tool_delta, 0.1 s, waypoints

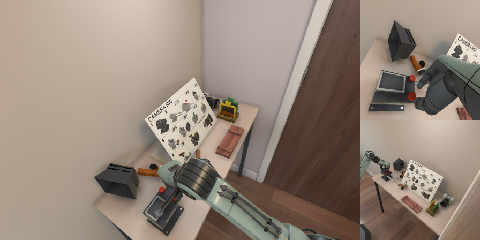R -80 562 301, -1 100 0, -52 -1 85, 11, tips 11 34 147, 21 75 150, 8 54 77, -13 51 68. Base. Camera 704, -6 63 77, 100 10 0

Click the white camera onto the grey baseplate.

R492498488500500492502t505498501i499502500m500499505r500498506 B500500500
